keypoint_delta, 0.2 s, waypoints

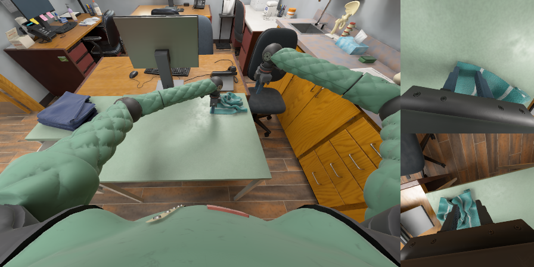R 352 521 696, 0 100 0, 1 0 -100, 39. L 90 694 699, 0 100 0, 12 0 99, 37. Base. Head 0 54. Camera 1514, 0 82 57, 100 0 0

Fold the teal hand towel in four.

R500500500500500500500500500 L500502500 B500500500
